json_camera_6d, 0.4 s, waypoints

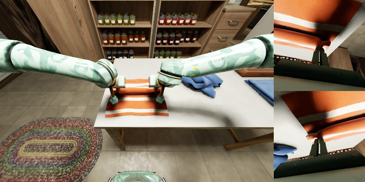R 110 -29 502, 0 14 99, -100 0 0, 6. L -107 -26 500, 1 14 99, -100 1 1, 4. Base. Head 0 49. Camera 428, 0 -66 -75
{"right": {"position": [0.110, -0.029, 0.502], "rotation": [-0.002, 0.990, -0.142, -1.000, -0.002, -0.003], "gripper": 0.006}, "left": {"position": [-0.107, -0.026, 0.500], "rotation": [0.006, 0.990, -0.142, -1.000, 0.007, 0.009], "gripper": 0.004}, "base": [0.000, 0.000, 0.000], "head": [0.002, 0.849]}

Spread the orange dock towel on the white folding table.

{"right": {"position": [0.110, 0.022, 0.489], "rotation": [0.001, 0.995, -0.099, -1.000, 0.001, 0.000], "gripper": 0.007}, "left": {"position": [-0.107, 0.026, 0.487], "rotation": [0.002, 0.995, -0.104, -1.000, 0.002, 0.003], "gripper": 0.000}, "base": [0.000, 0.000, 0.000], "head": [0.003, 0.849]}
